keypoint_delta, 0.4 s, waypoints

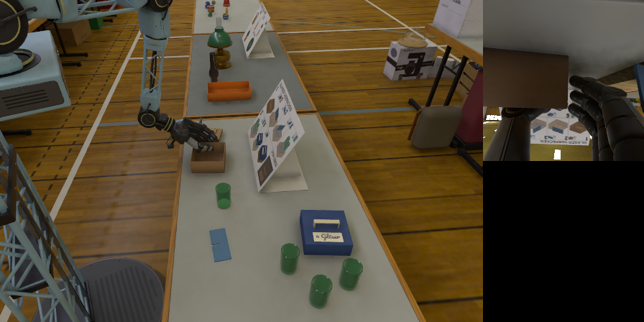R -151 846 1193, 82 57 6, -8 0 100, 20, tips 0 -21 175, 30 19 178, 0 22 177, -30 21 178. Base. Camera 893, -1 62 79, 100 1 0

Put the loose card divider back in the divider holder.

R500500500501500490499500510t500493501i500506501m500504500r500505500 B500500500
